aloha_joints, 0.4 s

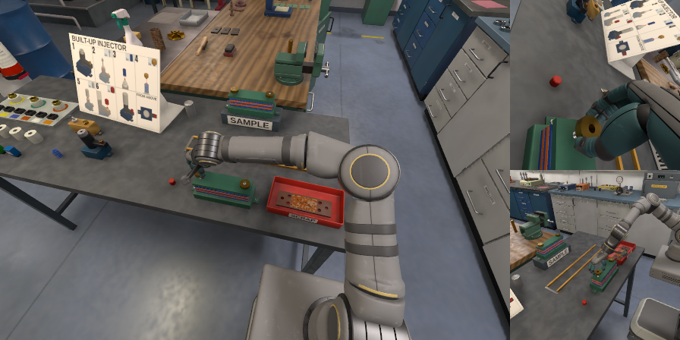R joints -2 55 77 94 -83 48 49, 372 440 107, 2 0 -100, 61 80 1, 25, tips 13 20 104, 18 58 105, 3 58 105. Torso joints 531. Base. Head 13 52. Camera 13 177 646, 60 14 -79, 23 -97 0
[-0.036, 0.955, 1.338, 1.645, -1.457, 0.843, 0.853, 0.31, 0.013, 0.020, 0.104, 0.018, 0.058, 0.105, 0.003, 0.058, 0.105, 0.531, 0.000, 0.000, 0.000, 0.230, 0.910]

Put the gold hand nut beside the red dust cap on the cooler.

[-0.043, 0.962, 1.315, 1.657, -1.480, 0.823, 0.876, 0.13, 0.014, 0.033, 0.101, 0.018, 0.050, 0.103, 0.004, 0.054, 0.104, 0.531, 0.000, 0.000, 0.000, 0.233, 0.911]
